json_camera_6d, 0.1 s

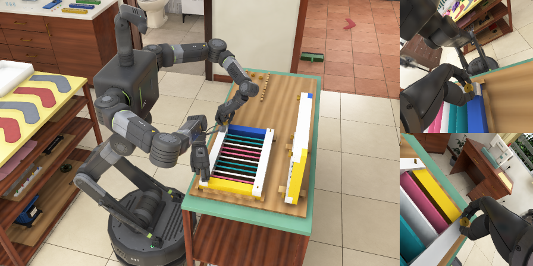R 20 177 1527, 3 78 62, 9 62 -78, 21, tips 14 28 124, 23 64 125, 6 64 125, -10 43 56, -22 42 51. L 126 -55 1809, 3 78 63, 100 -4 1, 20, tips 19 -30 124, 25 -65 126, 6 -65 125, -10 -43 56, -22 -42 51. Base. Camera 1171, -3 -78 -63
{"right": {"position": [0.020, 0.177, 1.527], "rotation": [0.995, -0.084, 0.052, 0.093, 0.618, -0.781], "gripper": 0.021, "thumb": [0.014, 0.028, 0.124], "index": [0.023, 0.064, 0.125], "middle": [0.006, 0.064, 0.125], "ring": [-0.010, 0.043, 0.056], "little": [-0.022, 0.042, 0.051]}, "left": {"position": [0.126, -0.055, 1.809], "rotation": [-0.032, -0.625, 0.780, 0.999, -0.044, 0.005], "gripper": 0.020, "thumb": [0.019, -0.030, 0.124], "index": [0.025, -0.065, 0.126], "middle": [0.006, -0.065, 0.125], "ring": [-0.010, -0.043, 0.056], "little": [-0.022, -0.042, 0.051]}, "base": [0.000, 0.000, 0.000]}

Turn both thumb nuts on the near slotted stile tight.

{"right": {"position": [0.020, 0.178, 1.526], "rotation": [0.878, -0.321, 0.354, 0.477, 0.536, -0.697], "gripper": 0.024, "thumb": [0.013, 0.027, 0.124], "index": [0.023, 0.066, 0.125], "middle": [0.006, 0.066, 0.125], "ring": [-0.010, 0.043, 0.055], "little": [-0.022, 0.041, 0.051]}, "left": {"position": [0.125, -0.055, 1.808], "rotation": [-0.484, -0.537, 0.691, 0.875, -0.324, 0.360], "gripper": 0.023, "thumb": [0.019, -0.027, 0.124], "index": [0.025, -0.067, 0.125], "middle": [0.006, -0.066, 0.125], "ring": [-0.011, -0.043, 0.056], "little": [-0.021, -0.042, 0.052]}, "base": [0.000, 0.000, 0.000]}
